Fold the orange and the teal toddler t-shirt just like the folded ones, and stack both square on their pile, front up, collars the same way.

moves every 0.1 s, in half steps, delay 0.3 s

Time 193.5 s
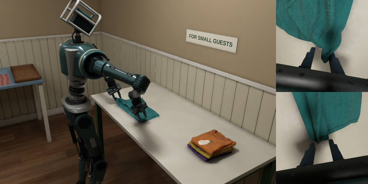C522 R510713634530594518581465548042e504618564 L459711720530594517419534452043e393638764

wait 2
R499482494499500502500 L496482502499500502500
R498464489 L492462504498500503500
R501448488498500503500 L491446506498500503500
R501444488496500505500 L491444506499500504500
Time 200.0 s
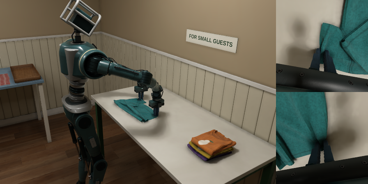C522 R535720660500600500586500551010e511624601 L507719733500600500411500455011e437637734

R501504498500500500497 L500504500502500501496
R501504498500500500497
L498504499500500500503
R500504497500500500495 L498504499500498500495
hold
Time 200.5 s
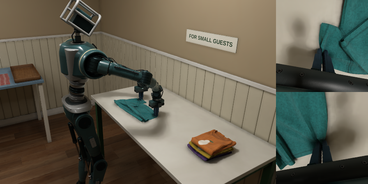C522 R535720660500600500586500551005e511624601 L507719733500600500410500455005e437637734

hold
hold
hold
hold
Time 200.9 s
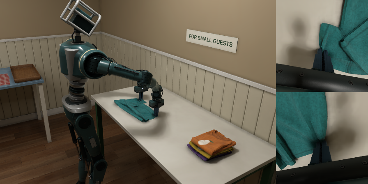C522 R535720660500600500586500551003e511624601 L507719733500600500411500455003e437637734

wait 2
R500492497 L497484498
R498480496501500498500 L494462498501498498500
R497464498502500494500 L491440499502496494500e479472556
R496452499503500492500 L489424495502494494500
R495448496504500495500e509462474 L486418492504494495500
R495446496504500495500 L487416491504494495500
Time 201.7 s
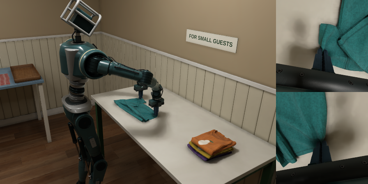C522 R535718659500600501586499551003e511623600 L507715733500600501411501454003e435636738

R495444496504500495500 L487416491502494494500
R494444495504500495500 L486418492502496494500
R494442495502500494500 L486420492504498495500
R494440495502500494500 L484420491504498495500
